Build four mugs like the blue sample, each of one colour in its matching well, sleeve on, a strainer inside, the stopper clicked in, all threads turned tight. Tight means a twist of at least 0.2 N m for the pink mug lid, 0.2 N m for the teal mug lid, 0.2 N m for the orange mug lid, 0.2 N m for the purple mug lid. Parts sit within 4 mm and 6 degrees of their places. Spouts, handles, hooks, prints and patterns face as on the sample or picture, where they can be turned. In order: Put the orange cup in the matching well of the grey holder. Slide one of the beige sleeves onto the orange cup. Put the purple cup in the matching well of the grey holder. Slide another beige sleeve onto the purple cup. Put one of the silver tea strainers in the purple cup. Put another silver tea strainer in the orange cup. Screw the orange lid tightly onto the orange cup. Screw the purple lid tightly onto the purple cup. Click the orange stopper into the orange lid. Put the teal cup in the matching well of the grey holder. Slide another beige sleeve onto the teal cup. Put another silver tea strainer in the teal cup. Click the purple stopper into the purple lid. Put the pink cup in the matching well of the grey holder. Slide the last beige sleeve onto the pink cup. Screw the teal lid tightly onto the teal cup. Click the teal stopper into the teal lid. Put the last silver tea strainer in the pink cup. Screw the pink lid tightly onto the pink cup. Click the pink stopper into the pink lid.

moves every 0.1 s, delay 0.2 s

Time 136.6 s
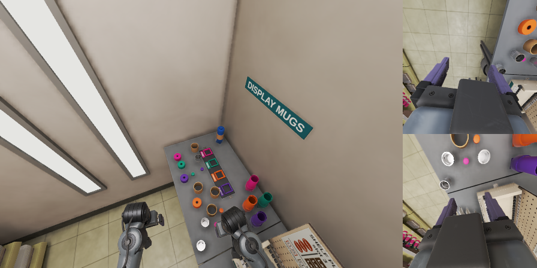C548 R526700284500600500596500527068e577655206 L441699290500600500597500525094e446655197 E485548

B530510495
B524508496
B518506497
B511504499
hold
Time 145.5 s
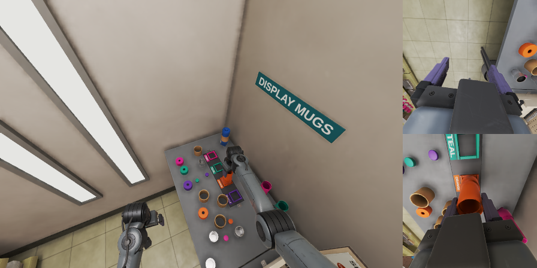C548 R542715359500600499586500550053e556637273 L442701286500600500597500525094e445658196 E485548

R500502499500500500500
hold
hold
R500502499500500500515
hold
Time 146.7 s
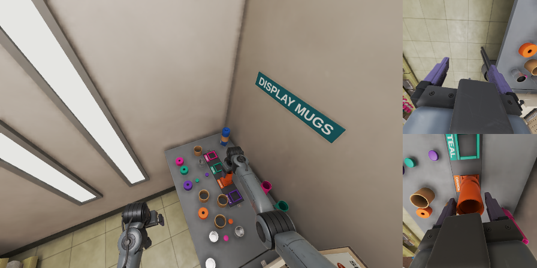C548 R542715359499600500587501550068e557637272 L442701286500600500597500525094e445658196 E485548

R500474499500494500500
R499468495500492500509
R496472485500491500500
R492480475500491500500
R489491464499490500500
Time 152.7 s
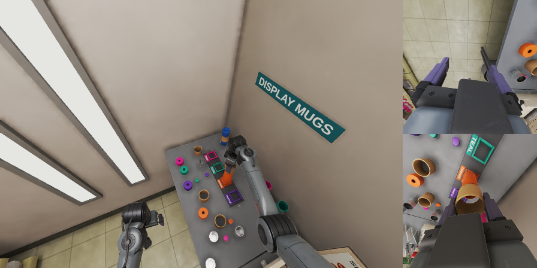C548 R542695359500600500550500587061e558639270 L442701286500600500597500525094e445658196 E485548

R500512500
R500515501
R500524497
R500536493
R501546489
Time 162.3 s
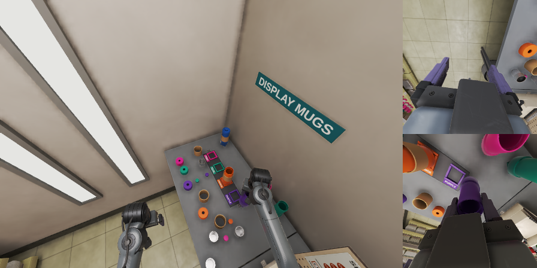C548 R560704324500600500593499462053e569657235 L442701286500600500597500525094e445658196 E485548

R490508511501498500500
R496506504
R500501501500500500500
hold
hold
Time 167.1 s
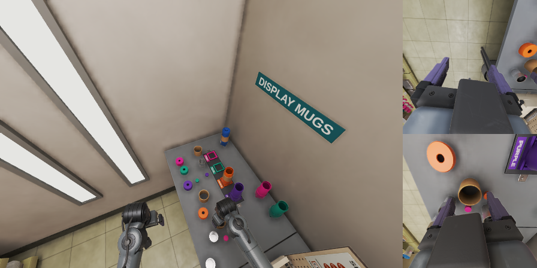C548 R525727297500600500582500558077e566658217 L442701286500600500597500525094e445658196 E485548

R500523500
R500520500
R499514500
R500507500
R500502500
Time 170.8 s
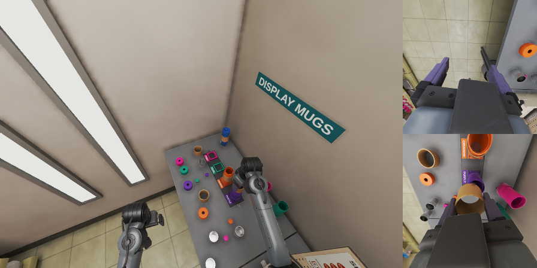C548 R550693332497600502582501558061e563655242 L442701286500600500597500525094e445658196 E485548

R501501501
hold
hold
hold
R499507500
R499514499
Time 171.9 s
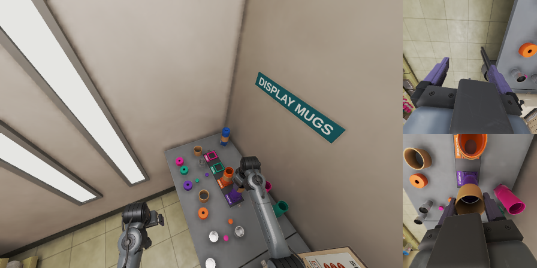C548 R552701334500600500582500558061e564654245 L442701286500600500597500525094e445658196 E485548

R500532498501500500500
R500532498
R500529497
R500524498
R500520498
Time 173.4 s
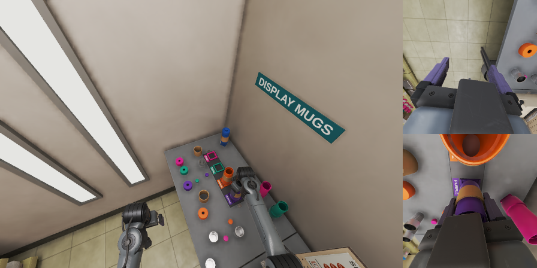C548 R552723335499600500582500558061e562654245 L442701286500600500597500525094e445658196 E485548

R500501497499500499500 L500500499
R500501498
hold
hold
hold
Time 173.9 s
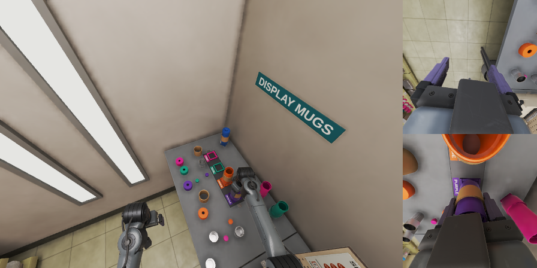C548 R552723334500600501582500558065e562654245 L442701286500600500597500525094e445658196 E485548

R500498501
R500492500
R500484500500499500500
R500472501500497500500
R500462500500496500492
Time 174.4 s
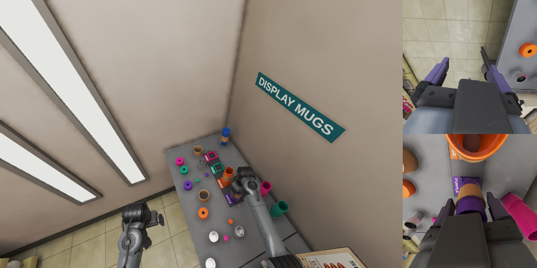C548 R552721334500600500582500558076e562654245 L442701286500600500597500525094e445658196 E485548

R500462495500496500500
R499468488500496500500
R498480476499496500500
R497491465499496500492
R497503456500495500500e508508460
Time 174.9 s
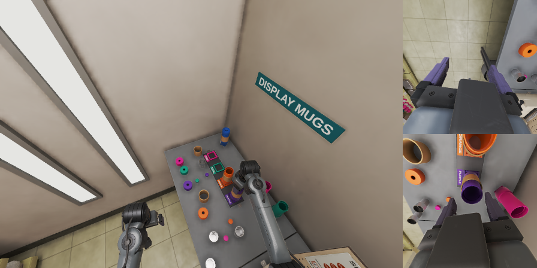C548 R552702330500600501577500564068e564655241 L442701286500600500597500525094e445658196 E485548

R497512453500495500500
R498521454499495500500
R497526456499495500500
R497529457500495500500
R497529459500496500500
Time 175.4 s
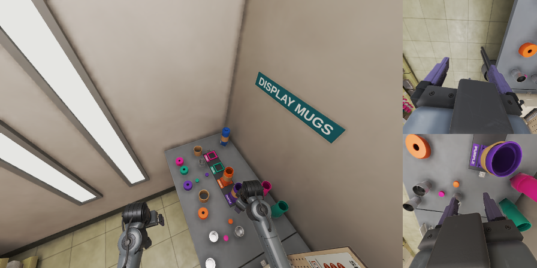C548 R550708306500600500571500570060e567658220 L442701286500600500597500525094e445658196 E485548

R498528463500496500500
R498527468500496500500
R499522479500497500500
R499515489500498500500
R499508496
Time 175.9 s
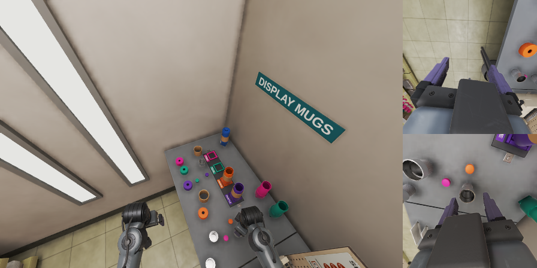C548 R549723286500600500565500576060e571657200 L442701286500600500597500525094e445658196 E485548

hold
hold
hold
R500505501
R500511500
R500513500
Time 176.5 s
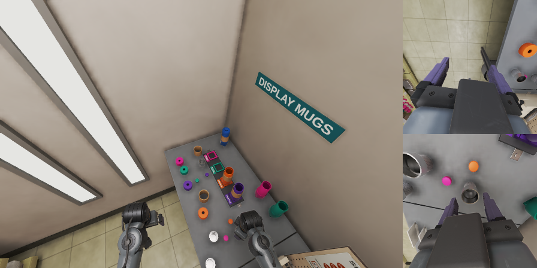C548 R549726285500600500564500577060e571656198 L442701286500600500597500525094e445658196 E485548

R500511500
R500507500
hold
hold
R500500499500500500481
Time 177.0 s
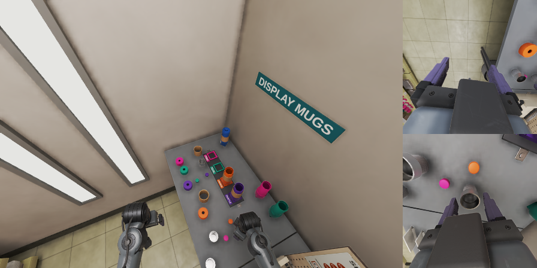C548 R549731285500600500564500577060e571656199 L442701286500600500597500525094e445658196 E485548

hold
R500500500
hold
hold
hold
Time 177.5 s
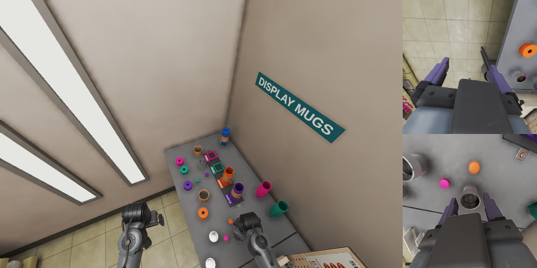C548 R549731285500600500564500577058e571656199 L442701286500600500597500525094e445658196 E485548

hold
hold
R500493502500500500497
R500484505
R501474513
R502466521
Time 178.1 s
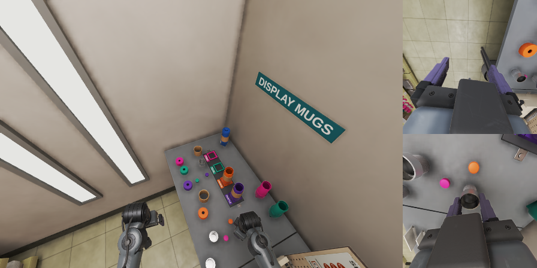C548 R549729285500600500564500577044e571656199 L442701286500600500597500525094e445658196 E485548

R502462529
R502462533
R502462534
R502462534
R502462535
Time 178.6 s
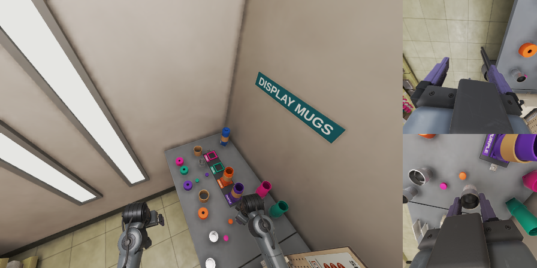C548 R550710299500600500564500577044e569658208 L442701286500600500597500525094e445658196 E485548

R502463535
R503466537
R503471539
R503483540
R503496539
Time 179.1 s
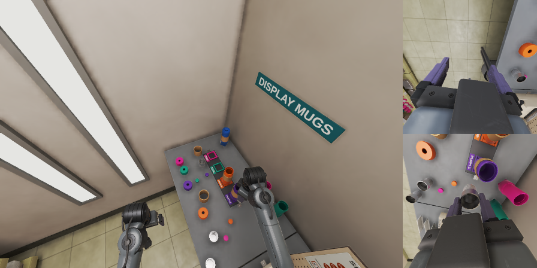C548 R551690319500600500564500577044e565658229 L442701286500600500597500525094e445658196 E485548

R502505528
R501508516
R500506506
R500502502
hold
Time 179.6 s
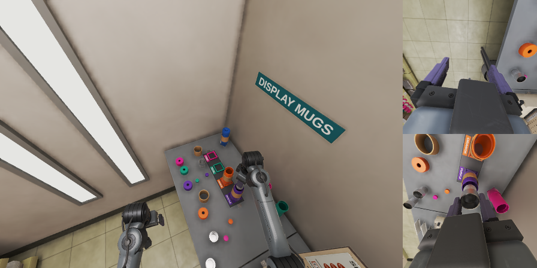C548 R552690334500600500564500577044e563653246 L442701286500600500597500525094e445658196 E485548

hold
R500503500
R501508500
R501513499
R500516499
R500519500
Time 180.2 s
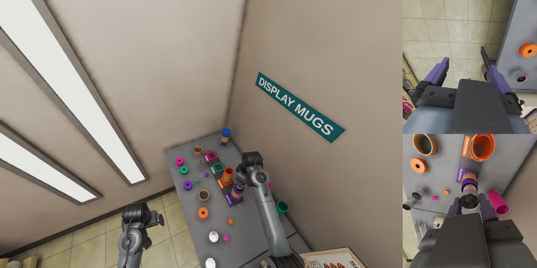C548 R552692334500600500564500577044e563653246 L442701286500600500597500525094e445658196 E485548

R500519500
R500516500
R500513500
R500511500
R500509500
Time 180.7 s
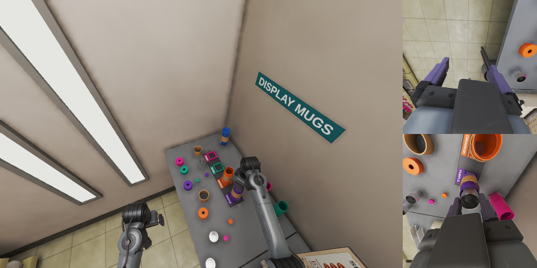C548 R553701334500600500564500577044e563654244 L442701286500600500597500525094e445658196 E485548

R500506500500500500497
R500503500
R500502500
hold
hold
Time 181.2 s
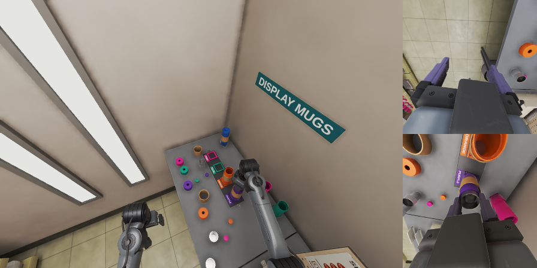C548 R553705334500600500564500577043e563654244 L442701286500600500597500525094e445658196 E485548

hold
hold
R500500500500500500517
hold
hold
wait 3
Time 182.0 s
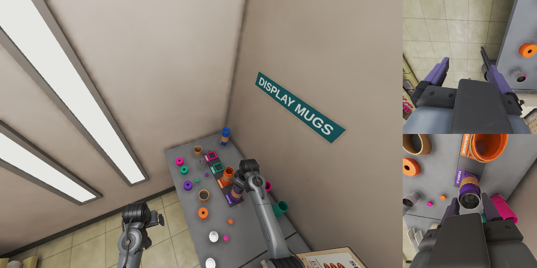C548 R553705334500600500564500577060e563654244 L442701286500600500597500525094e445658196 E485548

R499496499
R499490498
R495485493
R490484485
R483489475
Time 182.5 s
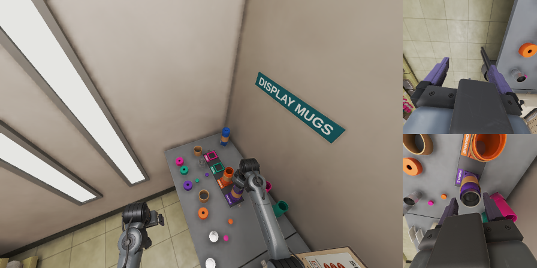C548 R552702333500600500564500577060e563654244 L442701286500600500597500525094e445658196 E485548

R477496467
R474505462
R474513461
R474519461
R474521462
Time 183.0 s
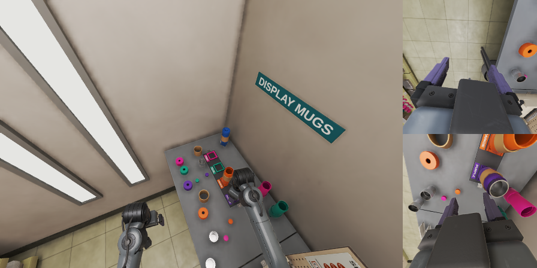C548 R541700317500600500564500577060e563657232 L442701286500600500597500525094e445658196 E485548

R475522463
R475523463
R475523463
R475522463
R477522465
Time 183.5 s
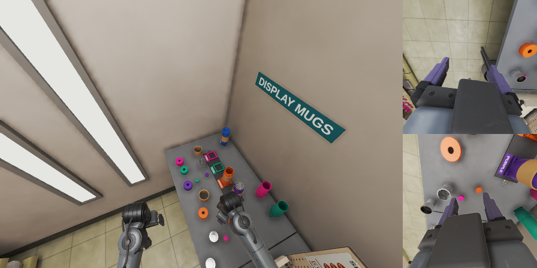C548 R527712296500600500564500577060e568658217 L442701286500600500597500525094e445658196 E485548

R479522469
R484520477
R490516487
R496510494
R498504497
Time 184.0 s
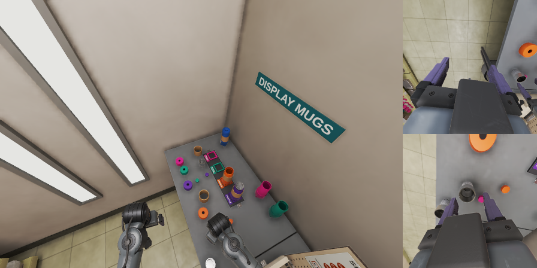C548 R516724280500600500564500577060e572658210 L442701286500600500597500525094e445658196 E485548

hold
hold
hold
R500506501
R500512500
R500513500
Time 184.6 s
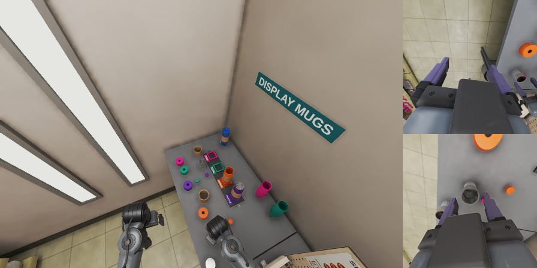C548 R515726279500600500564500577060e572658210 L442701286500600500597500525094e445658196 E485548

R500511500
R500506500
R500502500
hold
R500500500500500501481
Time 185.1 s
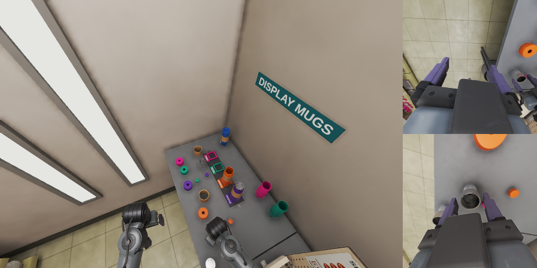C548 R515731279500600500564500577060e571658210 L442701286500600500597500525094e445658196 E485548

hold
R500500500
hold
hold
hold
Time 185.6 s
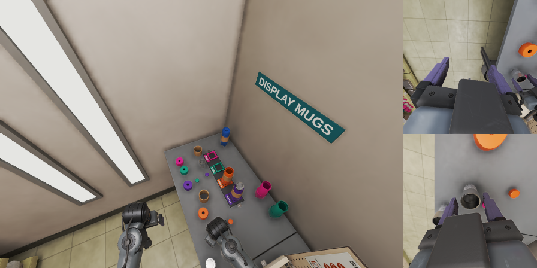C548 R515731279499600500564500577060e571658210 L442701286500600500597500525094e445658196 E485548

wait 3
R500500500500500500496
hold
hold
R501492502
R502483507
R506477518
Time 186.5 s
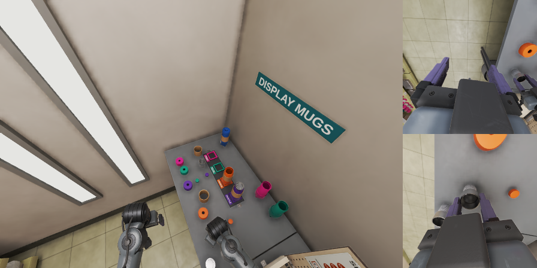C548 R515731279499600500564500577044e571658210 L442701286500600500597500525094e445658196 E485548

R510473530
R512472539
R514474543
R515474545500500499500
R515474545
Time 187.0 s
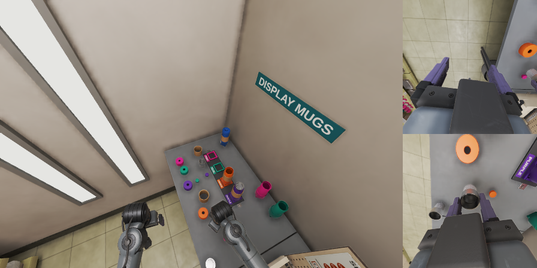C548 R520717293499600500564501577044e567658214 L442701286500600500597500525094e445658196 E485548

R515474545
R514474544
R514474544
R515474545
R515474545
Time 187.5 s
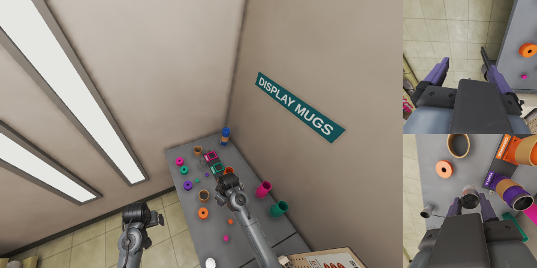C548 R528703318500600500564500577044e560657232 L442701286500600500597500525094e445658196 E485548

R515474545
R515476545
R515479545
R514488544
R513497541
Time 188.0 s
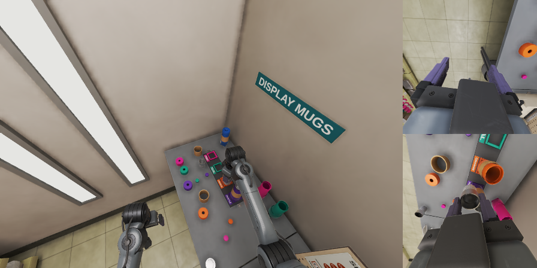C548 R536690343500600500564500577044e557650254 L442701286500600500597500525094e445658196 E485548

R510505530
R506508517
R502507506
hold
hold
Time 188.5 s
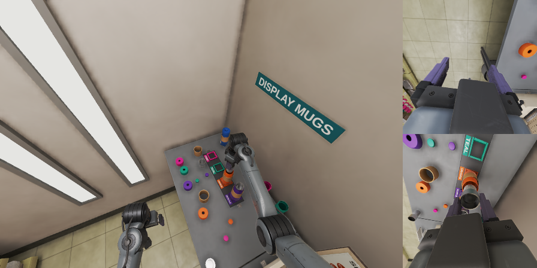C548 R541690359500600500564500577044e557639270 L442701286500600500597500525094e445658196 E485548

hold
R501504500
R501508500500500501500
R500512500
R500516499
R500519500
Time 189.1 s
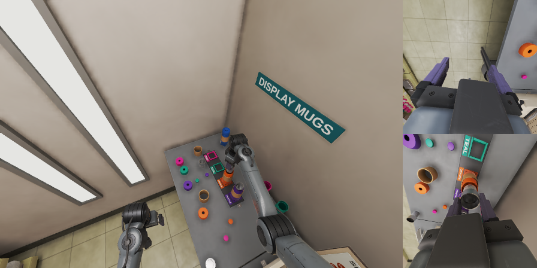C548 R542692359499600500564500577044e557639270 L442701286500600500597500525094e445658196 E485548

R500519500
R500516500
R500513500
R500511500
R500508500
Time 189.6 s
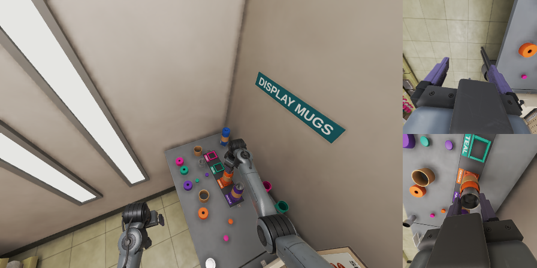C548 R542701359499600500564501577044e557639270 L442701286500600500597500525094e445658196 E485548

R500506500
R500504500
R500502500
hold
hold
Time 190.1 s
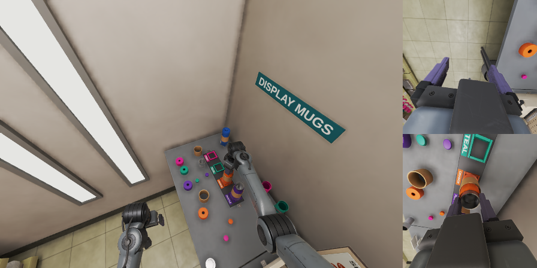C548 R542705359499600500564501577044e557639271 L442701286500600500597500525094e445658196 E485548

R500501500500500500516
hold
hold
hold
hold
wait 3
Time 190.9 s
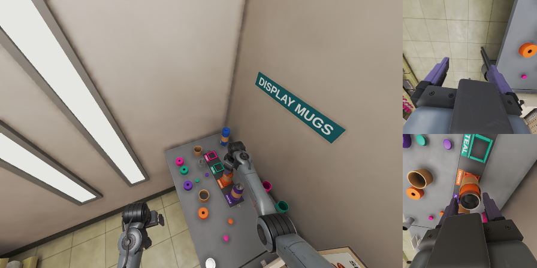C548 R542706359499600500564501577060e557639271 L442701286500600500597500525094e445658196 E485548

R500496499500498500500
R501488497500495500500
R504484490500492500514
R509484479500489500500
R515489466500486500500
R519495456500484500500
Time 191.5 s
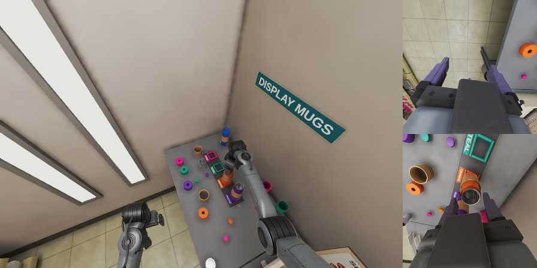C548 R542701357499600500559500581060e558641268 L442701286500600500597500525094e445658196 E485548

R521500450500484500500
R521501448499483499500e505521450
R522501448499483499500e504517450
R521502449499483500500e499513451
R521509451500483500500
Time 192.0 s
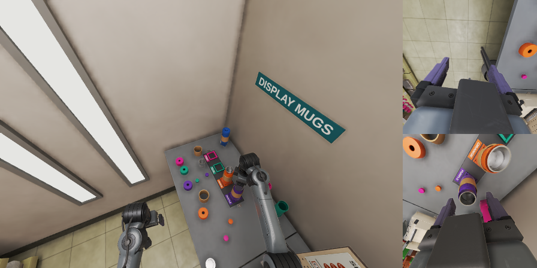C548 R552698334500600500533500595074e561654244 L442701286500600500597500525094e445658196 E485548

R519519455500483500500
R517528459499483500500
R516534462499483500500
R515537465500484500500
R513537468500485500500
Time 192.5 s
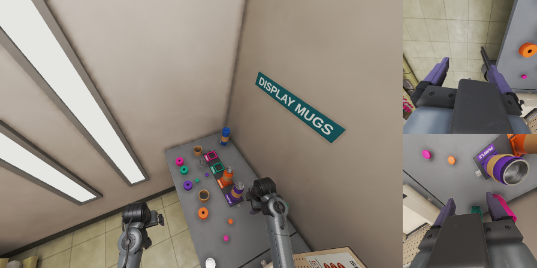C548 R563705308499600500500500600074e560658219 L442701286500600500597500525094e445658196 E485548

R510531476500487500500
R506522486500491500500
R503513494500495500500
R501506498500498500500
hold
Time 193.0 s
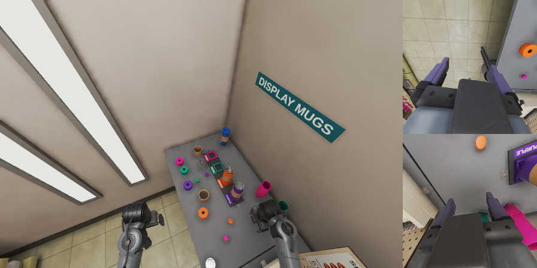C548 R569723293499600500475500597074e565658205 L442701286500600500597500525094e445658196 E485548

hold
B500500501
B500500507
B500500519
B500500533
B500500545
